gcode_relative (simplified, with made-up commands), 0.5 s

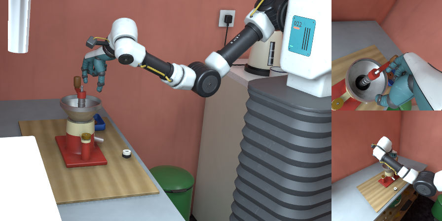R 559 -392 250, 3 -10 -99, 15 -98 10, 39, tips 15 9 124, 15 83 125, 6 43 75, -10 40 66, -21 39 59. Base. Camera 1273 969 714, -56 -76 -33, -82 57 8

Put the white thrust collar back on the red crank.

G91 G1 X-27.8 Y24.8 Z-17.1 A1.7 B0.7 C20.9 S26.0
M100 (thumb) 0.4 2.0 0.0
M100 (index) 0.1 -4.1 0.0
M100 (ring) 0.0 1.0 -0.7
